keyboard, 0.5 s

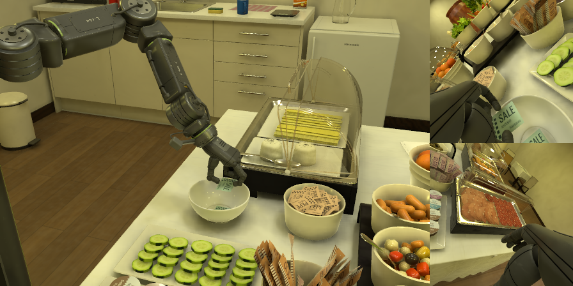R -401 319 520, 0 100 0, 44 0 -90, 81, tips 13 -10 103, 18 89 104, 3 90 105, -11 90 102, -24 88 86. L 26 529 849, 6 100 -1, -93 6 36, 21, tips 14 -16 91, 14 -61 92, 5 -38 54, -8 -35 49, -18 -35 44. Camera 625, 0 44 90, 100 0 0

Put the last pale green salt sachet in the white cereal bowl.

L> a4 f3 w1 x15
